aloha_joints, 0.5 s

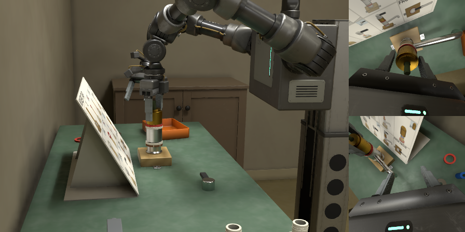R joints 109 34 -111 111 -38 -2 -70, 572 -87 996, 32 53 -79, 85 -52 0, 72. L joints 122 9 -127 101 -54 25 -29, 520 110 974, 0 0 -100, -48 -88 0, 60. Torso joints 696. Base. Camera 591 1472 1281, -10 -97 -22, -100 10 1
[2.126, 0.161, -2.217, 1.770, -0.936, 0.435, -0.508, 0.55, 1.894, 0.586, -1.942, 1.938, -0.669, -0.041, -1.219, 0.65, 0.696, 0.000, 0.000, 0.000]

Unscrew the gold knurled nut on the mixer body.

[2.138, 0.156, -2.236, 1.778, -0.911, 0.438, -1.675, 0.55, 1.895, 0.585, -1.941, 1.937, -0.669, -0.039, -1.219, 0.65, 0.696, 0.000, 0.000, 0.000]
